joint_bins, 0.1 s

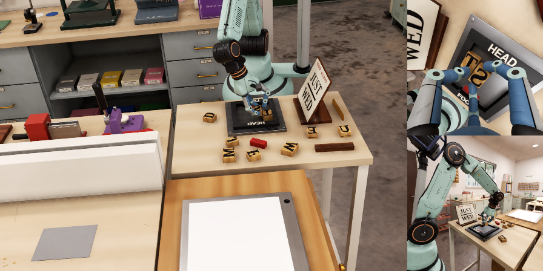R joints 5 7 112 27 60 57, 378 65 59, -9 39 -91, 19 -89 -40, 34, tips 0 -19 142, 26 10 145, -26 9 145. Torso joints 172. Base. Camera 1793 238 904, -80 -22 -55, -20 97 -10

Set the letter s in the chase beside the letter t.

127 130 130 129 125 127 34 128 128 128 128 128 128 128 128 128 128 128 128 128
